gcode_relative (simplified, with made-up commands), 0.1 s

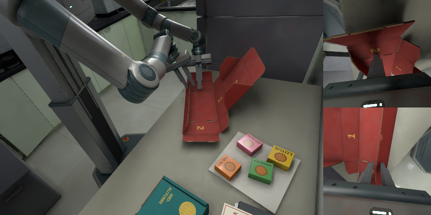R 494 57 63, 37 -2 -93, -93 8 -37, 25. L 545 85 19, -2 -64 -77, 100 -7 3, 0. Base. Camera 524 -706 585, -19 74 -65, 98 10 -18

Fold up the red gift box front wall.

T1 G91 G1 X3.5 Y-0.8 Z-4.9 A0.0 B0.0 C0.0 S24.5
